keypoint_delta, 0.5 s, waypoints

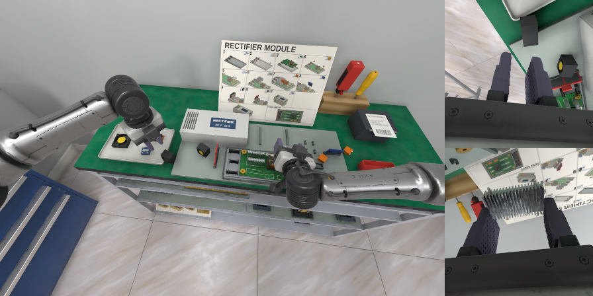R 208 456 302, 12 39 91, -97 -15 20, 57. L -213 434 308, 0 100 0, 71 0 71, 21. Camera 585, 0 84 55, 100 0 0

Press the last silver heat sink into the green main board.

R409557448494400525510422513 L500500500500499500500500501
